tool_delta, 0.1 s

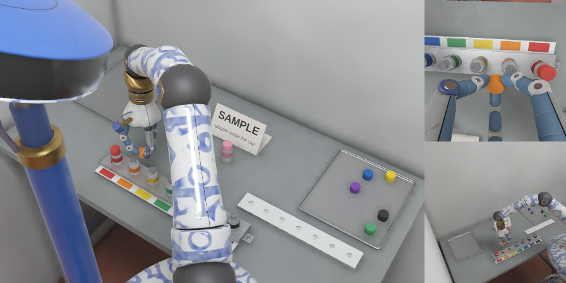R -180 1036 964, -4 98 -21, -47 16 87, 19, tips 0 -17 146, 15 9 146, -16 9 146. Base. Camera 1134, 0 72 69, 100 0 0

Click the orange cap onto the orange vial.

R525511508500502503485t500512494i484492491m515490492 B500500500
